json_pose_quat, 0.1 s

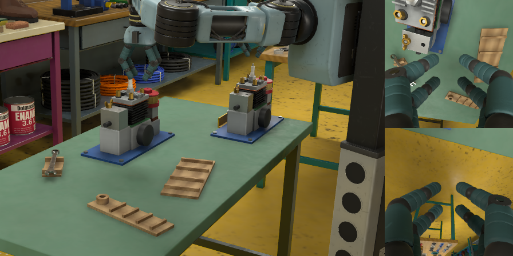R 548 -246 220, 16 -25 -96, 84 54 0, 19, tips 19 -18 131, 19 17 131, -19 17 131, -19 -17 131. L 425 376 250, 0 0 -100, -84 -54 0, 26, tips 18 21 131, 19 -21 131, -19 -21 131, -19 21 131. Base. Camera -837 1414 648, 67 -67 -32, -69 -72 3
{"right": {"position": [0.548, -0.246, 0.220], "rotation": [0.131, 0.475, 0.867, -0.073], "gripper": 0.019, "thumb": [0.019, -0.018, 0.131], "index": [0.019, 0.017, 0.131], "middle": [-0.019, 0.017, 0.131], "ring": [-0.019, -0.017, 0.131]}, "left": {"position": [0.425, 0.376, 0.250], "rotation": [0.001, 0.876, -0.482, 0.001], "gripper": 0.026, "thumb": [0.018, 0.021, 0.131], "index": [0.019, -0.021, 0.131], "middle": [-0.019, -0.021, 0.131], "ring": [-0.019, 0.021, 0.131]}, "base": [0.000, 0.000, 0.000]}

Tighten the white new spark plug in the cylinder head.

{"done": true}
